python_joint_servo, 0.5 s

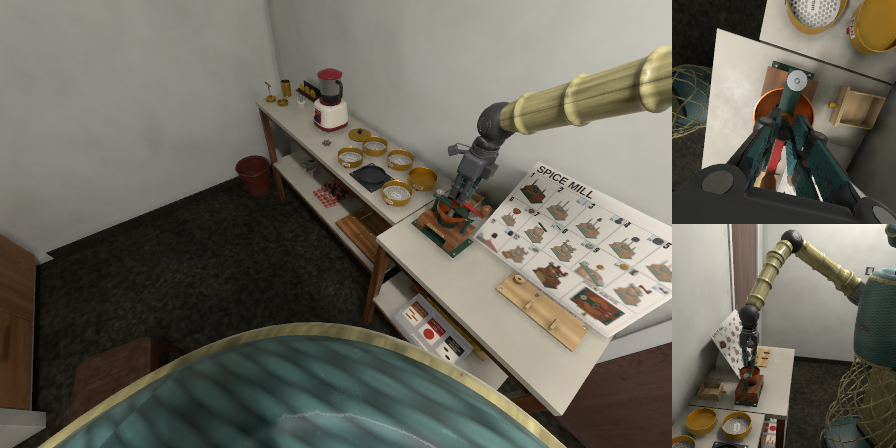R joints 126 13 34 93 -46 -50 -17, 798 -59 193, 1 1 -100, 88 -48 0, 18. Torso joints 736. Camera 119 33 730, 58 28 -77, 44 -90 0
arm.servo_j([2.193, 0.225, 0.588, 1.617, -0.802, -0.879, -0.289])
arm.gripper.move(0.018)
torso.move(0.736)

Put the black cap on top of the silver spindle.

arm.servo_j([2.193, 0.225, 0.587, 1.618, -0.799, -0.882, -0.290])
arm.gripper.move(0.030)
